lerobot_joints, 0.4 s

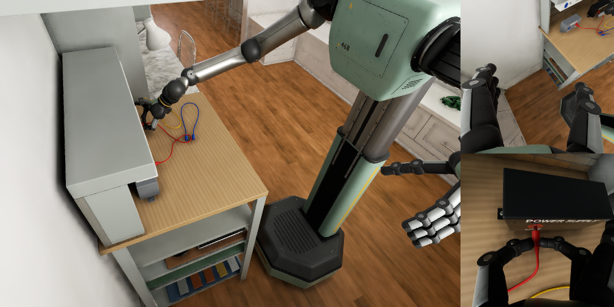R joints 32 35 -31 61 -19 -40 130, 737 -446 33, 64 -21 -74, -1 -96 27, 6, tips 0 -14 129, 23 103 128, 0 10 131, -23 103 128. L joints 111 120 -80 140 -68 18 172, 385 403 415, 65 -34 -68, -56 -82 -13, 126, tips 0 76 145, 23 -74 147, 0 -74 147, -23 -74 147. Torso joints 923. Base. Camera 787 517 783, -32 -63 -71, -91 41 5
{"right_j1.pos": 31.6, "right_j2.pos": 35.4, "right_j3.pos": -30.9, "right_j4.pos": 61.2, "right_j5.pos": -19.0, "right_j6.pos": -39.8, "right_j7.pos": 129.9, "right_grip.pos": 5, "right_thumb_x.pos": 0.0, "right_thumb_y.pos": -13.8, "right_thumb_z.pos": 129.0, "right_index_x.pos": 23.0, "right_index_y.pos": 103.2, "right_index_z.pos": 128.5, "right_middle_x.pos": 0.0, "right_middle_y.pos": 10.2, "right_middle_z.pos": 130.9, "right_ring_x.pos": -23.0, "right_ring_y.pos": 103.5, "right_ring_z.pos": 128.3, "left_j1.pos": 111.0, "left_j2.pos": 120.3, "left_j3.pos": -79.7, "left_j4.pos": 139.8, "left_j5.pos": -67.6, "left_j6.pos": 18.5, "left_j7.pos": 172.1, "left_grip.pos": 100, "left_thumb_x.pos": 0.0, "left_thumb_y.pos": 75.8, "left_thumb_z.pos": 144.9, "left_index_x.pos": 23.0, "left_index_y.pos": -74.1, "left_index_z.pos": 146.5, "left_middle_x.pos": 0.0, "left_middle_y.pos": -74.1, "left_middle_z.pos": 146.5, "left_ring_x.pos": -23.0, "left_ring_y.pos": -74.1, "left_ring_z.pos": 146.5, "t1.pos": 923.2, "forward.pos": 0.0, "left.pos": 0.0, "turn_left.pos": 0.0}

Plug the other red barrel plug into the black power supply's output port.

{"right_j1.pos": 32.9, "right_j2.pos": 34.5, "right_j3.pos": -31.2, "right_j4.pos": 59.2, "right_j5.pos": -18.6, "right_j6.pos": -39.1, "right_j7.pos": 129.1, "right_grip.pos": 0, "right_thumb_x.pos": 0.0, "right_thumb_y.pos": 4.3, "right_thumb_z.pos": 115.4, "right_index_x.pos": 23.0, "right_index_y.pos": 103.5, "right_index_z.pos": 128.2, "right_middle_x.pos": 0.0, "right_middle_y.pos": -18.2, "right_middle_z.pos": 107.4, "right_ring_x.pos": -23.0, "right_ring_y.pos": 103.4, "right_ring_z.pos": 128.4, "left_j1.pos": 110.9, "left_j2.pos": 120.1, "left_j3.pos": -79.9, "left_j4.pos": 139.6, "left_j5.pos": -67.6, "left_j6.pos": 18.3, "left_j7.pos": 172.1, "left_grip.pos": 100, "left_thumb_x.pos": 0.0, "left_thumb_y.pos": 75.8, "left_thumb_z.pos": 144.9, "left_index_x.pos": 23.0, "left_index_y.pos": -74.1, "left_index_z.pos": 146.5, "left_middle_x.pos": 0.0, "left_middle_y.pos": -74.1, "left_middle_z.pos": 146.5, "left_ring_x.pos": -23.0, "left_ring_y.pos": -74.1, "left_ring_z.pos": 146.5, "t1.pos": 923.3, "forward.pos": 0.2, "left.pos": 0.0, "turn_left.pos": 0.0}
